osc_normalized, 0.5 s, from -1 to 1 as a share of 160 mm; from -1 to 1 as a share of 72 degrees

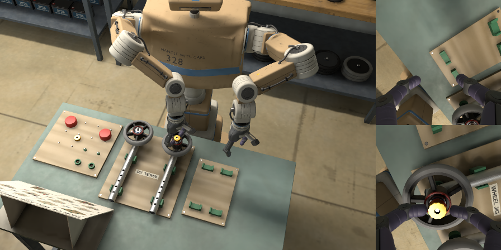R 347 -15 93, 0 0 -100, 87 -49 0, 31, tips 0 -24 130, 0 24 130. L 400 220 171, 0 0 -100, 79 -62 0, 57, tips 0 37 146, 0 -36 147. Base. Camera 1173 145 1344, -59 -8 -81, -15 99 1

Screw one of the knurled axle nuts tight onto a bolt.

[-0.003, 0.001, -0.004, -0.005, -0.001, 0.234, 0.50, 0.000, 0.000, 0.000, 0.000, 0.000, 0.000, 0.000, 0.000, 0.000, 0.000, 0.000, 0.000, 0.09, 0.000, 0.000, 0.000, 0.000, 0.000, 0.000, 0.000, 0.000, 0.000]
